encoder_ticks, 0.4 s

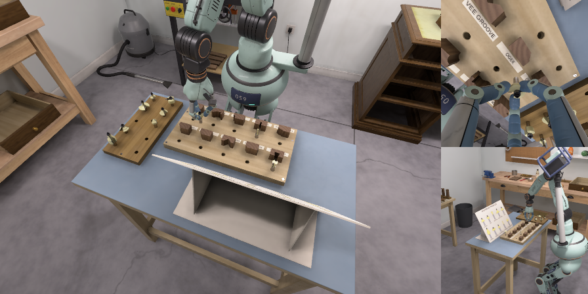R joints 13 8 126 3 36 52, 343 -84 73, 0 -1 -100, 39 -92 1, 16, tips 0 -16 146, 14 8 146, -13 8 147. Torso joints 215. Base. Camera 845 191 612, -57 -23 -79, -36 93 -1
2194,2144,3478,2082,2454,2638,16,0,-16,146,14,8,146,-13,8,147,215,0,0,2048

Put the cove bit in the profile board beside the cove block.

2030,2121,3544,2043,2408,2808,1,0,-6,141,0,1,139,1,0,139,215,0,0,2048
